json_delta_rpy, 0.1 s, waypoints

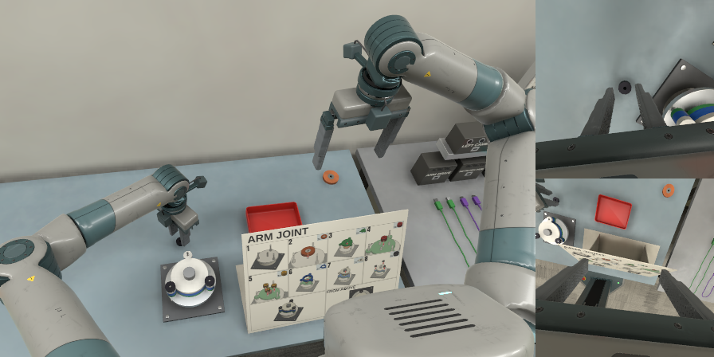R 487 -190 470, 0 0 -100, 0 -100 0, 128. L 622 165 44, 0 0 -100, -84 -54 0, 38. Base. Camera 59 170 1079, 54 -24 -80, -29 -95 9

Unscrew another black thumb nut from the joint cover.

{"right": {"position": {"x": 0.0, "y": -0.2, "z": 0.0}, "rotation": {"roll": 0.0, "pitch": -0.1, "yaw": 0.0}}, "left": {"position": {"x": -0.8, "y": 0.8, "z": 87.4}, "rotation": {"roll": 0.0, "pitch": 0.0, "yaw": -38.8}}, "base": {"forward": -0.1, "left": 0.3, "turn_left": 0.0}}
